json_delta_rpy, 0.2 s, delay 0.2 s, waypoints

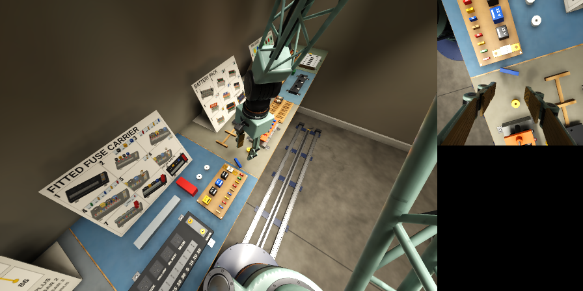R 448 375 941, 2 0 -100, 42 91 1, 72. Base. Camera 41 252 1513, 50 34 -80, 57 -82 0

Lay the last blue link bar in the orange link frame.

{"arm": {"position": {"x": 0.6, "y": 0.1, "z": -1.2}, "rotation": {"roll": 0.0, "pitch": 1.3, "yaw": 0.1}}, "base": {"forward": -0.5, "left": 0.0, "turn_left": 0.0}}
